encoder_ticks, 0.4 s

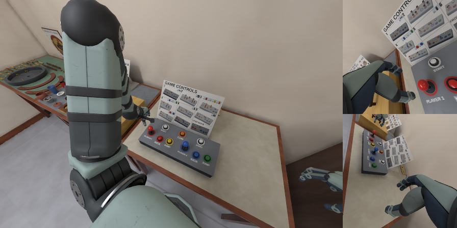R joints 146 78 63 126 67 -24 -81, 392 -258 1133, 0 0 -100, 65 76 0, 53, tips 13 6 105, 20 72 105, 5 72 105, -8 34 55. L joints 151 12 -40 141 -15 28 -9, 358 401 1000, 0 0 -100, -86 -51 0, 57, tips 14 -5 105, 20 -75 105, 5 -74 105, -8 -34 53. Torso joints 789. Base. Head 36 49. Camera 116 45 1519, 53 39 -76, 59 -81 0
3710,2937,2765,3485,2807,1772,1131,53,13,6,105,20,72,105,5,72,105,-8,34,55,3765,2186,1597,3653,1873,2365,1948,57,14,-5,105,20,-75,105,5,-74,105,-8,-34,53,789,0,0,2048,2459,2607

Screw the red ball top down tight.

3709,2935,2764,3483,2806,1772,1131,53,13,6,105,20,72,105,5,72,105,-8,34,55,3847,2108,1563,3659,1901,2262,2027,60,13,-3,104,20,-76,105,5,-76,105,-8,-34,55,789,0,0,2048,2458,2607
